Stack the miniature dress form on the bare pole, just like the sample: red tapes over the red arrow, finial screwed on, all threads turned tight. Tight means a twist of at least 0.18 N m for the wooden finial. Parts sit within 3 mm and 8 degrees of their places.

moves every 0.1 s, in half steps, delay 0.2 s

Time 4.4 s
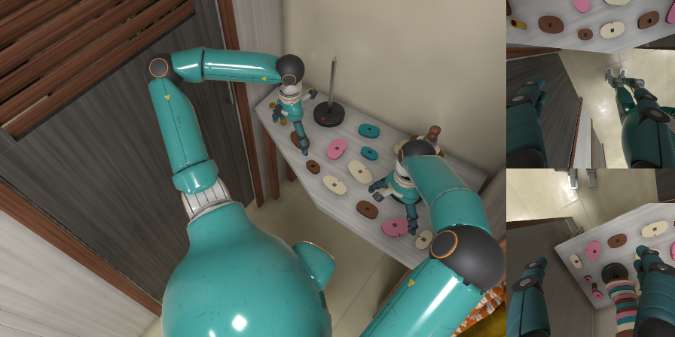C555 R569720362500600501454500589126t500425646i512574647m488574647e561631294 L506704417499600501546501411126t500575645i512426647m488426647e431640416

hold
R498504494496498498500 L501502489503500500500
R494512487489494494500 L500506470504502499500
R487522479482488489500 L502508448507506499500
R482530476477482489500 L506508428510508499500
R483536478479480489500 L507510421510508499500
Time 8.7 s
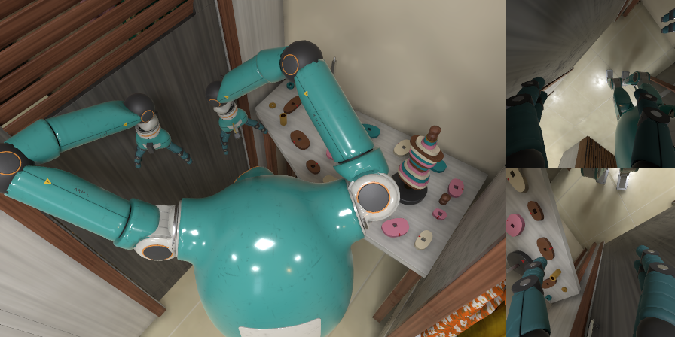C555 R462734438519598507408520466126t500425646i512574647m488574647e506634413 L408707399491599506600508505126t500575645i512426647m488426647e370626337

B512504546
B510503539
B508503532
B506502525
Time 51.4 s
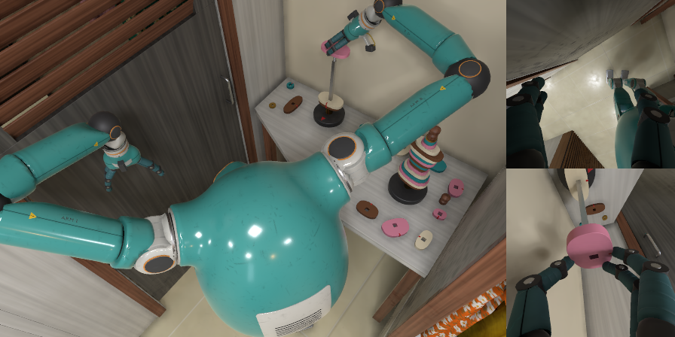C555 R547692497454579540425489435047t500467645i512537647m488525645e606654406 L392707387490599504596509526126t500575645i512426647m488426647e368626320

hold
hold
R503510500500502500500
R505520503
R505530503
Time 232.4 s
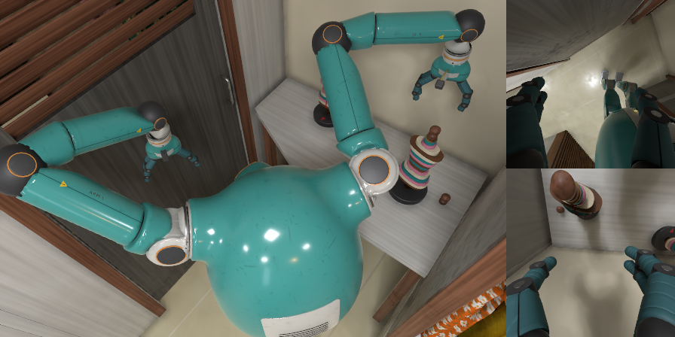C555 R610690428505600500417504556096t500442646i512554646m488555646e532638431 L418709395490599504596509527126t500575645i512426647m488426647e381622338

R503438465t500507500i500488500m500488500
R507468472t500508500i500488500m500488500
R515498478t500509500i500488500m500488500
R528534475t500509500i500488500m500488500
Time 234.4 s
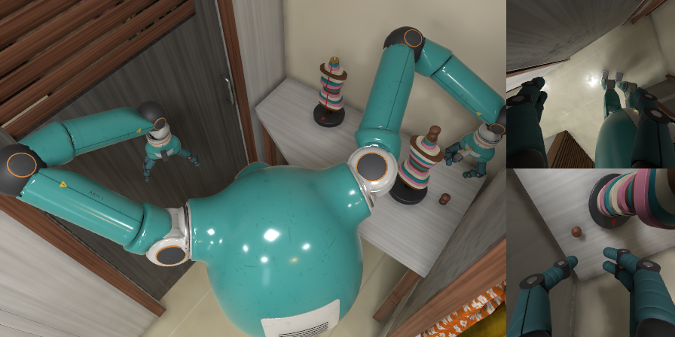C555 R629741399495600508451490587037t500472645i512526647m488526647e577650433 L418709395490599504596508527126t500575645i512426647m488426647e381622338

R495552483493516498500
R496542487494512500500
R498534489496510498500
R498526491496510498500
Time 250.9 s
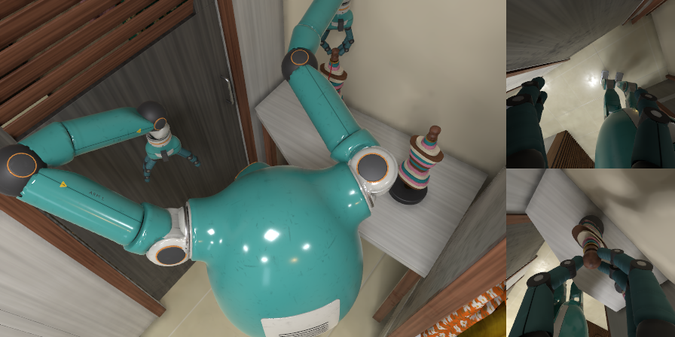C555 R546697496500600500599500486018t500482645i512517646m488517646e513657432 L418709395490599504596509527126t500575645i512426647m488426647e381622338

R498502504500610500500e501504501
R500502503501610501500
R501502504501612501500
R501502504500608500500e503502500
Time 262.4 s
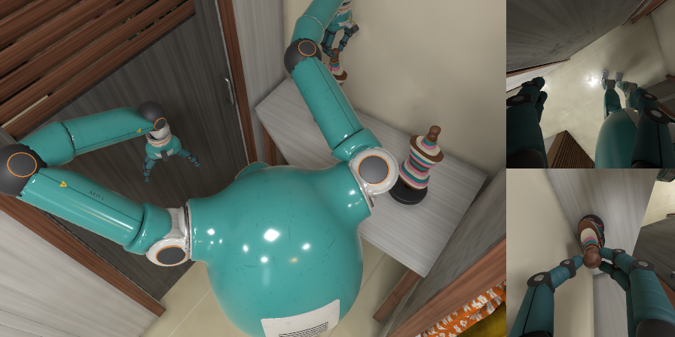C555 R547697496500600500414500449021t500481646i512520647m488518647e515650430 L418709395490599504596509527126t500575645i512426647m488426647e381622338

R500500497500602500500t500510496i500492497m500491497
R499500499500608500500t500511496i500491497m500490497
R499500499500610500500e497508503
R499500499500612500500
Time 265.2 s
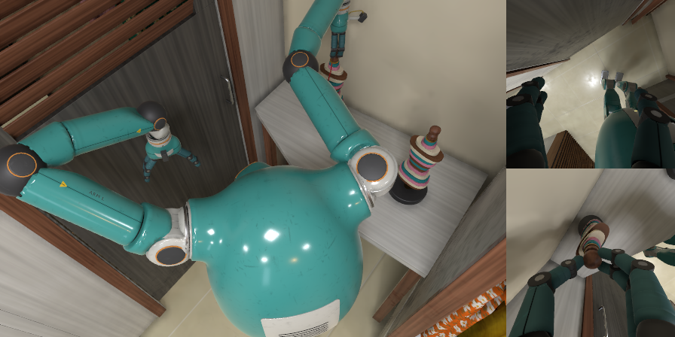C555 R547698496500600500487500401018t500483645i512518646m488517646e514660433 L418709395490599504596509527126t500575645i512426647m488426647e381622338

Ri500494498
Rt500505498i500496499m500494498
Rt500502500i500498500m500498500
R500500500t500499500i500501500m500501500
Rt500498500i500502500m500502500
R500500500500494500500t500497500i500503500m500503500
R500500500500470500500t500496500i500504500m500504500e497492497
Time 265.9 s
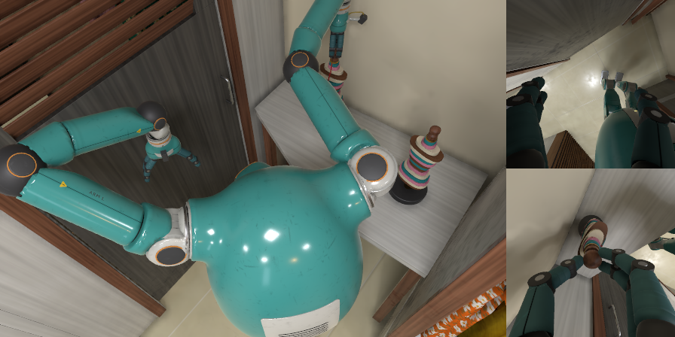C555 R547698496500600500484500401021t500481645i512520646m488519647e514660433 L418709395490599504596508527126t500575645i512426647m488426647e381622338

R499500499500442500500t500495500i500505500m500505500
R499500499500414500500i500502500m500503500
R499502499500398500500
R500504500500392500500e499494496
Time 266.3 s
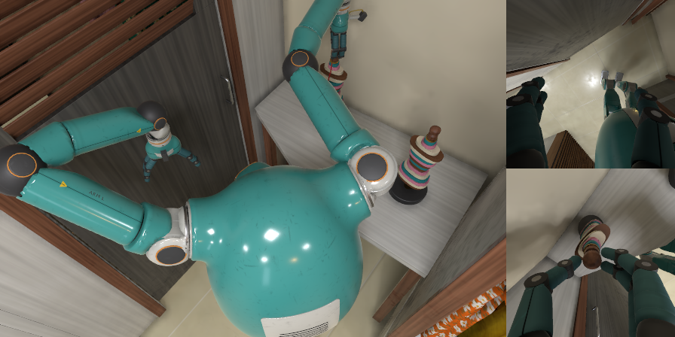C555 R547698496500600500523500403031t500476645i512524646m488524647e513659433 L418709395490599504596508527126t500575645i512426647m488426647e381622338

R499502501500390500500t500499500
R499500499500390500500
R499504499500388500500e496498498
R499502499500388500500
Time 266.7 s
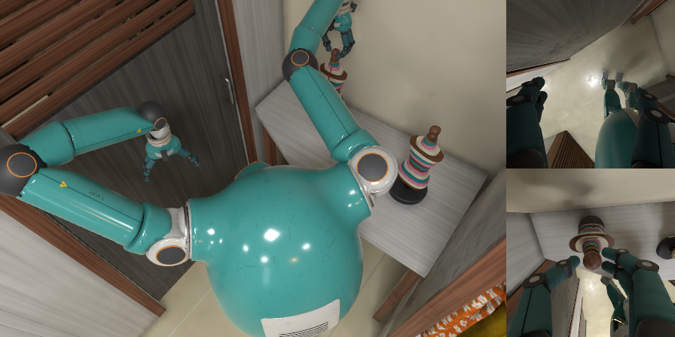C555 R546698496500600500586500449032t500475645i512524646m488524647e513658432 L418709395490599504596508527126t500575645i512426647m488426647e381622338

R499500499500390500500
R501502499501388499500e499494496
R501502499500390500500
R501500499500390500500
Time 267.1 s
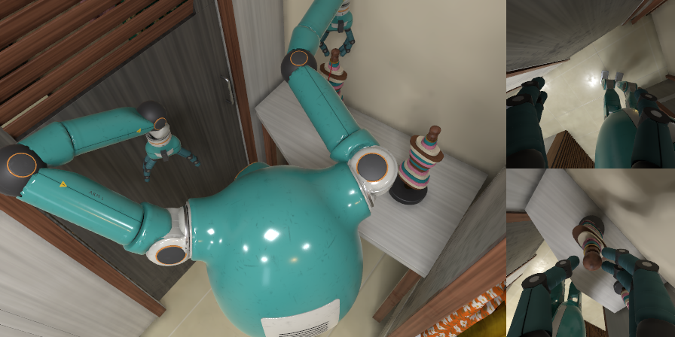C555 R546699496500600500596500529032t500475645i512524646m488524647e513658432 L418709395490599504596508527126t500575645i512426647m488426647e381622338

R501506499499388499500e499496499
R500504500500390500500
R500500500500390500500
R503502500500390500500e499492499
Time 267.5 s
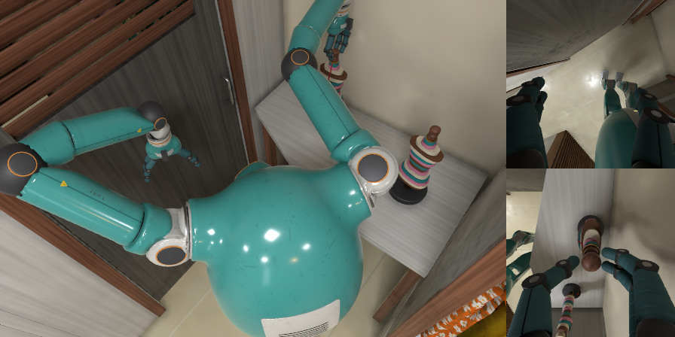C555 R546699495500600500544500590032t500475645i512524646m488524647e513656431 L418709395490599504596509527126t500575645i512426647m488426647e381622338

R503502500500390500500
R503502500500390500500
R501498501501388499500e502490496
R501502501501388499500
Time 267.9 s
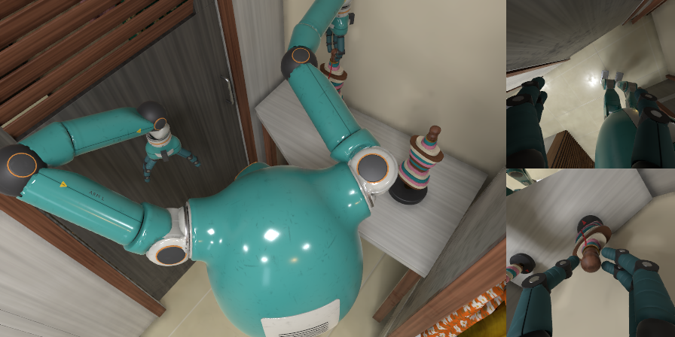C555 R547699496500600500465500594032t500475645i512524646m488524647e513655431 L418709395490599504596508527126t500575645i512426647m488426647e381622338

R501502501500388500500
R500506503499388499500e504492499
R500502503499390499500
R498500504500390500500
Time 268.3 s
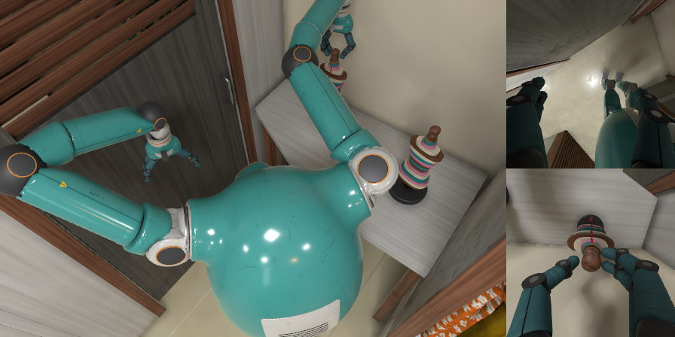C555 R547700496500600500408500538032t500475645i512524646m488524647e513654431 L418709395490599504596509527126t500575645i512426647m488426647e381622338

R500504503500392500500e503492500
R499502501500406500500
R496500501500426500500t500504500i500496500m500495500
R499498501501456499500t500505500
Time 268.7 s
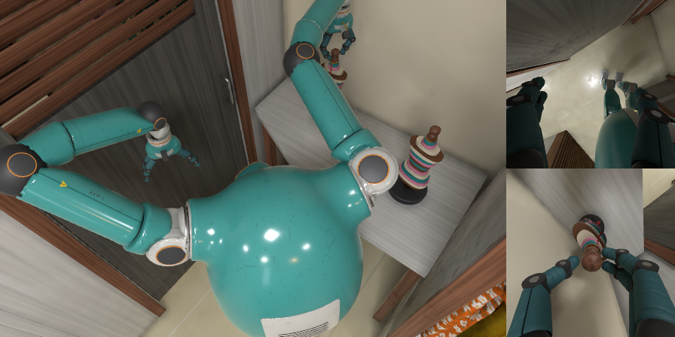C555 R547700496500600500407500463032t500475645i512524646m488524647e514652431 L418709395490599504596509527126t500575645i512426647m488426647e381622339

Ri500496500m500495500
R500500500500498500500t500505500i500496500m500495500
Rt500505500i500496500m500495500
Ri500496500m500495500
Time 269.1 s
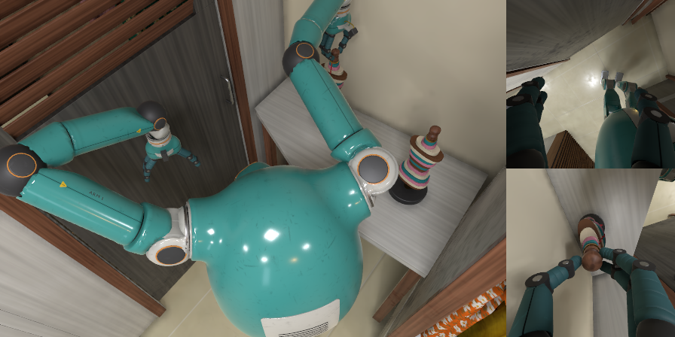C555 R547700497500600500416500445022t500480645i512520646m488519647e514651430 L418709395490599504596508527126t500575645i512426647m488426647e381622338

R500502500t500499500i500500501m500495500
Rt500499500i500501500m500495500
Rm500495500
Rm500494500
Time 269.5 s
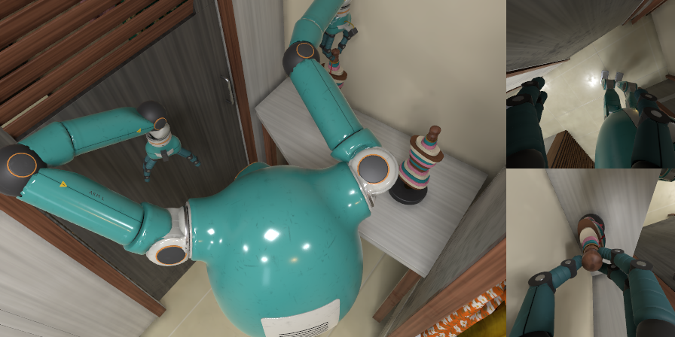C555 R547700497500600500416500446017t500481646i512518647m488513647e514652430 L418709395490599504596508527126t500575645i512426647m488426647e381622338

Rm500494500
Rt500501500i500499500m500499500
Rt500508497i500494498m500494497
Rt500512495i500491497m500491495
R500500500500504500500
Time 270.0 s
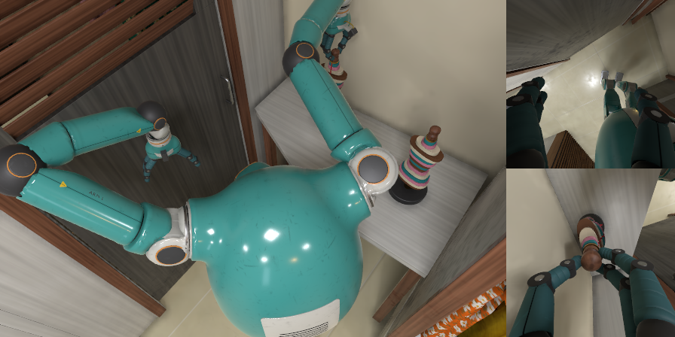C555 R546700497500600500416500446016t500481646i512519647m488509647e514652430 L418709395490599504596508527126t500575645i512426647m488426647e381622338

R503498500500530500500t500512495i500491497m500489495
R501498499500558500500t500514494i500489496m500489495e503500500
R503498497500584500500t500514494i500488496
R503498497500602500500t500514494
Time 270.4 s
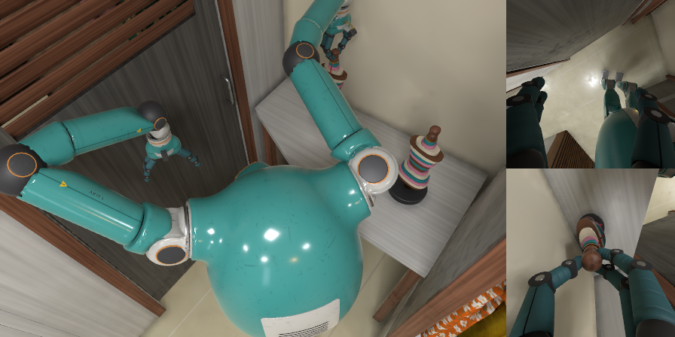C555 R547701497500600500409500459010t500484644i512516646m488507646e514652431 L418709395490599504596509527126t500575645i512426647m488426647e381622338

R502498496500610500500t500516493i500486495m500489495e497508503
R502498496500610500500t500519491i500485494m500487494
R500498494500612500500t500521490i500483493m500486493
R499496496500610500500e496506501
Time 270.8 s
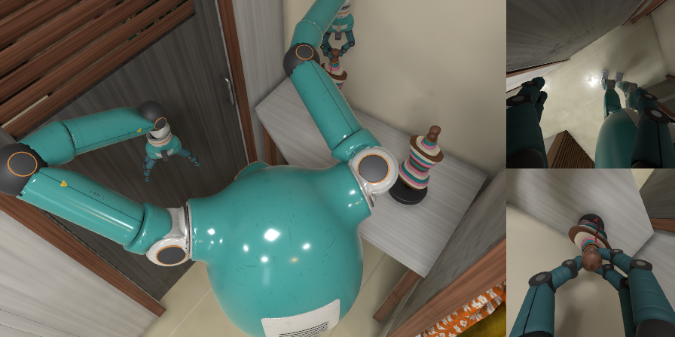C555 R547701497500600500405500531009t500485644i512516646m488506645e514654431 L418709395490599504596509527126t500575645i512426647m488426647e381622338

R499496496500610500500t500519491i500484494m500487494
R496496496500610500500t500521490i500482493m500486493
R495496497499610499500t500519491i500484494m500488494e497504500
R495496497499610499500t500515493i500487495m500491496
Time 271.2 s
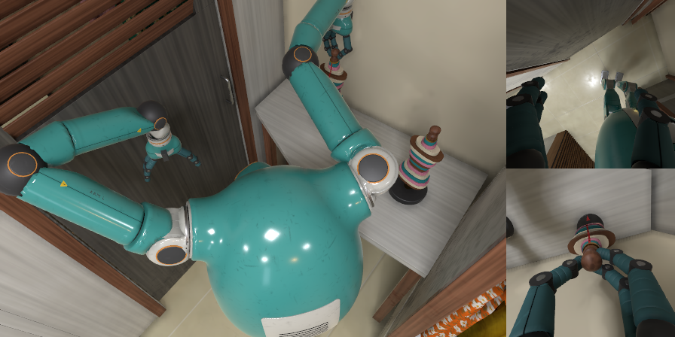C555 R548701496500600500458499591008t500485644i512516646m488505645e513656431 L418709395490599504596509527126t500575645i512426647m488426647e381622338

R496496498500610500500t500518492i500485494m500489495
R494498500500610500500t500520490i500483493m500487494e499504501
R494498500500610500500t500521490i500482493
R493498501500610500500
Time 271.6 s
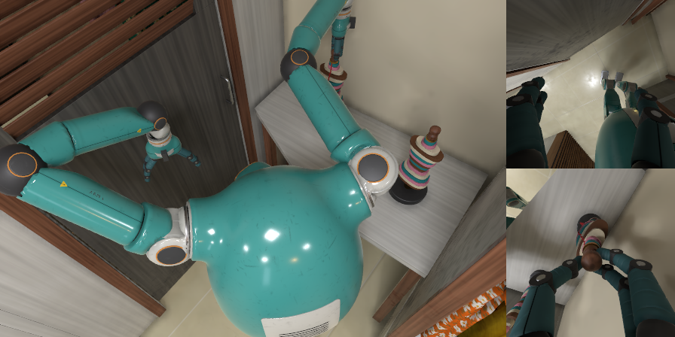C555 R548701495500600500538500593008t500485644i512516646m488505645e512657431 L418709395490599504596509527126t500575645i512426647m488426647e381622338

R494498502501612501500e501504501
R496498504501612501500
R496498504500610503500
R496498504499610501500e503502503
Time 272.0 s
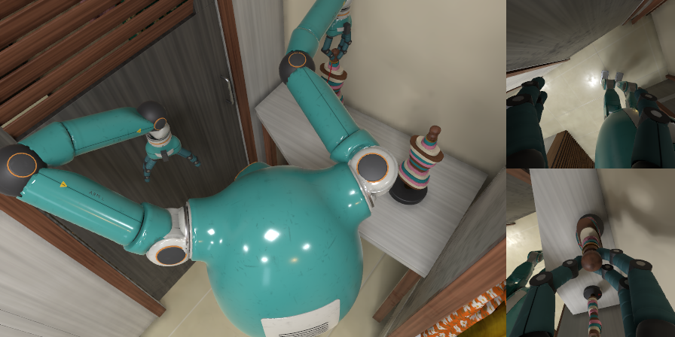C555 R547701495500600500593500536008t500485644i512516646m488505646e511659431 L418709395490599504596508527126t500575645i512426647m488426647e381622338

R497498505501610501500
R498498507501612501500
R500498506501612501500e507500502
R501498507501610501500
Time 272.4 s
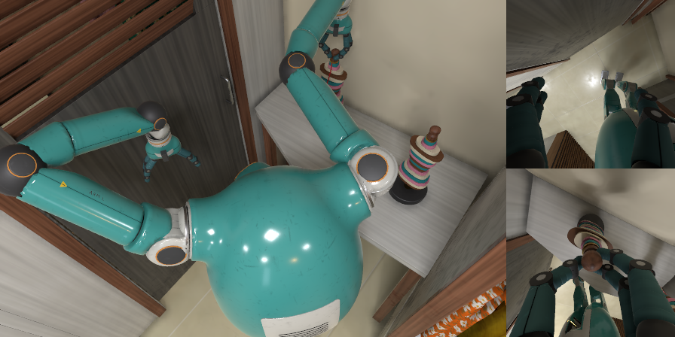C555 R546701495500600500590499457008t500485644i512516646m488506646e511660432 L418709395490599504596508527126t500575645i512426647m488426647e381622338

R502498506501610501500
R502498506501610501500e505500503
R504498504501596501500
R505498503503578500500
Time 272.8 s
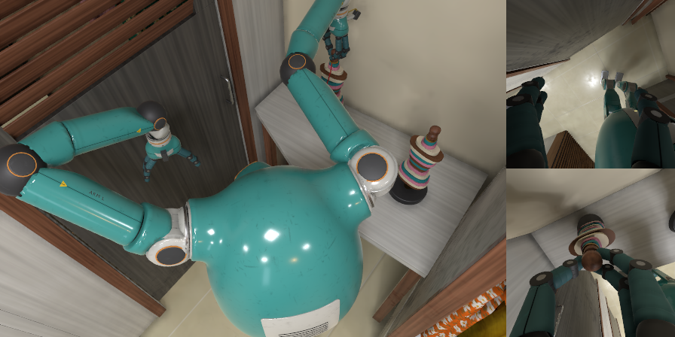C555 R545701496500600499531499405008t500486644i512516646m488506646e512661432 L418709395490599504596508527126t500575645i512426647m488426647e381622338

R504498502501546499500
Ri500482492m500490495
R503496497501504501500m500493496
hold
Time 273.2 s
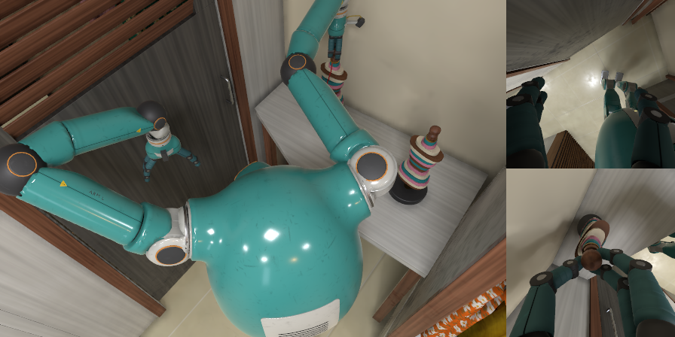C555 R546701497501600499486499401006t500486644i512516646m488502644e513662433 L418709395490599504596509527126t500575645i512426647m488426647e381622338

hold
R499496499
hold
Rt500512495i500489496m500497499
Rt500501500i500499500m500499500
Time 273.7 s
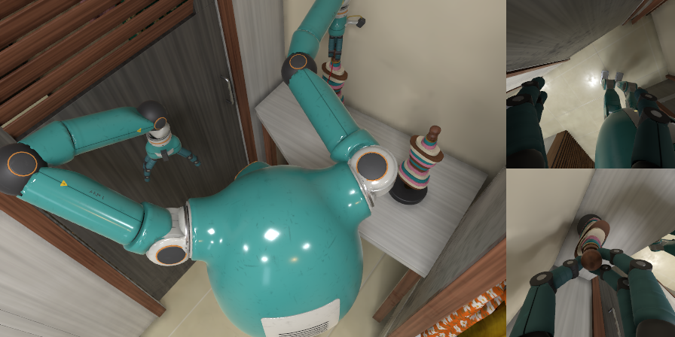C555 R546701497501600499485499401006t500486644i512516646m488502644e513661433 L418709395490599504596509527126t500575645i512426647m488426647e381622338

Rt500499500i500501500m500501500
Rt500498500i500503500m500502500
Rt500497499i500504499m500504499
Rt500493499i500507500m500512500
Rt500491500i500509501m500521501
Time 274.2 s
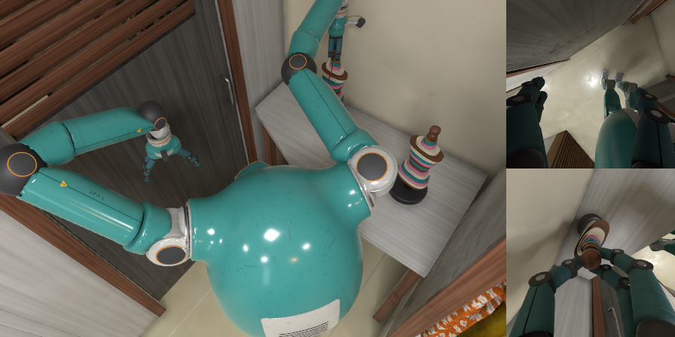C555 R546701496500600500485500401011t500482645i512518646m488504645e513661432 L418709395490599504596508527126t500575645i512426647m488426647e381622338

Rt500491501i500505501m500520502
Rt500497501i500501501m500512502
Rt500501500m500504501
R500500500500488500500t500502500
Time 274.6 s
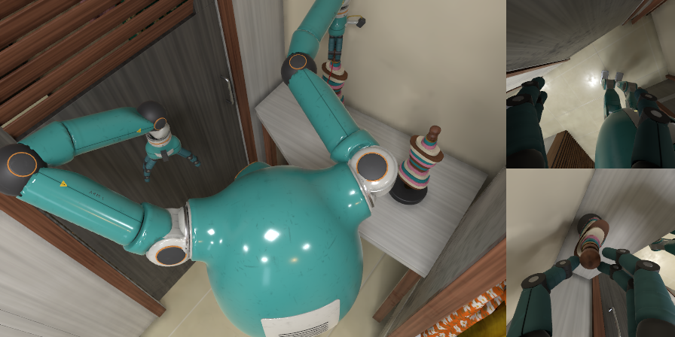C555 R546700496500600500485500401034t500473645i512526646m488522646e513661432 L418709395490599504596508527126t500575645i512426647m488426647e381622338

R500500497500464500500i500499500
R500500497500438500500e499494499
R500500500500418500500
R500498500500406500500
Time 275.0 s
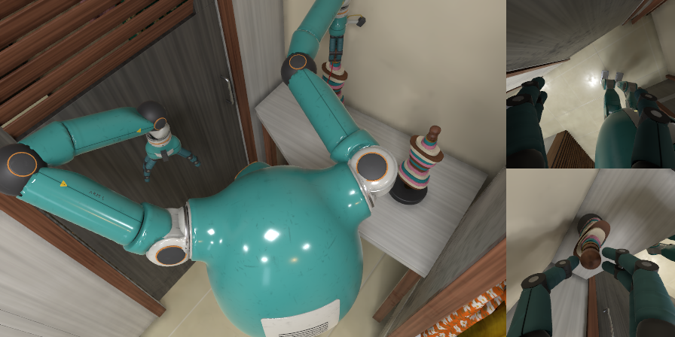C555 R546701496500600500503500400032t500475645i512524647m488524647e512661432 L418709395490599504596509527126t500575645i512426647m488426647e381622338

R501502499500402500500e500494500
R501500499500402500500
R500498497500402500500
R500500497499408499500
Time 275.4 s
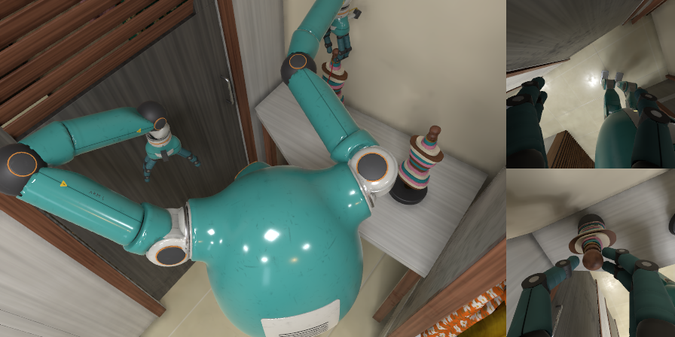C555 R546701496500600500566500425032t500475645i512524647m488524647e512660432 L418709395490599504596509527126t500575645i512426647m488426647e381622338

R500500497500422500500e496494498
R500500497500444500500t500504500i500494500m500495500
R500498497500472500500
Rt500504500m500495500
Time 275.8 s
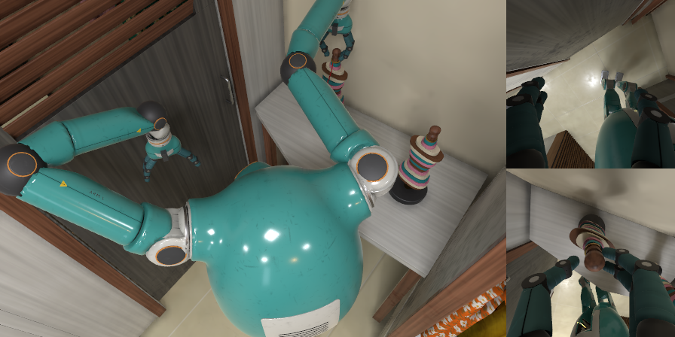C555 R546701495500600500597500477032t500475645i512524647m488524647e512659432 L418709395490599504596509527126t500575645i512426647m488426647e381622339

Rt500504500i500499499m500495500
Rt500504500i500500499m500495500
Rt500504500m500495500
Rt500504500m500495500
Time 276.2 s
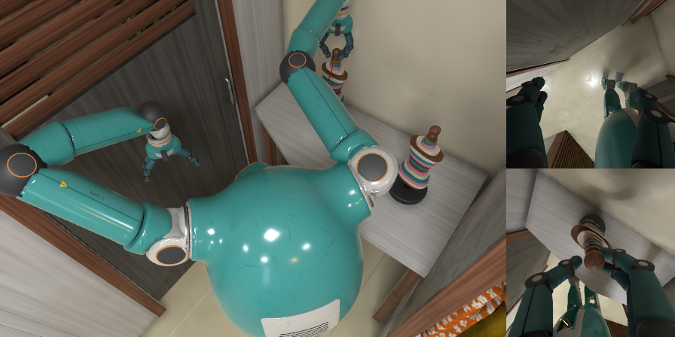C555 R546701495500600500599500484022t500480645i512521647m488518647e512659432 L418709395490599504596508527126t500575645i512426647m488426647e381622338

Rt500504500m500495500
Rt500504500m500495500
Rt500504500m500500499
Rt500502500m500501499
